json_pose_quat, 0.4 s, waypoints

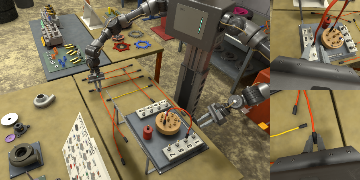R 620 -351 881, 14 35 -93, 93 -37 0, 15. L 476 379 1015, 57 -44 -70, -62 -78 -1, 29. Base. Camera 1221 587 1876, -53 -51 -68, -70 71 2
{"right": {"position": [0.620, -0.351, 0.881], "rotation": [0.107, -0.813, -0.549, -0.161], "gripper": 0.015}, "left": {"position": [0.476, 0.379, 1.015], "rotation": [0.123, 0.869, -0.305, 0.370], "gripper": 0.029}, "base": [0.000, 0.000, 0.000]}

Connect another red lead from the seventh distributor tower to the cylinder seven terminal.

{"right": {"position": [0.620, -0.351, 0.893], "gripper": 0.000}, "left": {"position": [0.476, 0.379, 1.027], "rotation": [0.124, 0.869, -0.305, 0.370]}}
